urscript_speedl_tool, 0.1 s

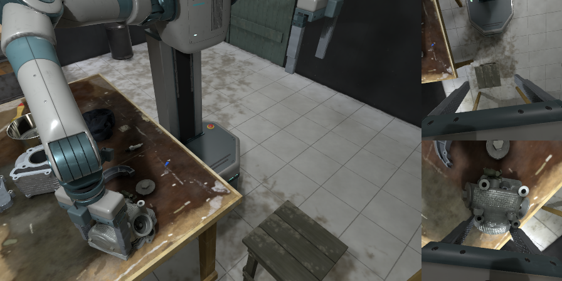R -237 593 316, -2 100 -5, 94 0 -34, 96. L 258 324 688, 0 100 0, 76 0 65, 128. Camera 633, 0 67 75, 100 -1 0

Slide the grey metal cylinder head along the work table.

speedl(in_tool([0.012, -0.065, 0.001, 0.00, -0.02, -0.64]), a=5) # right
rq_move(88) # right
speedl(in_tool([0.002, -0.002, -0.001, 0.00, 0.00, 0.00]), a=5) # left
rq_move(0) # left
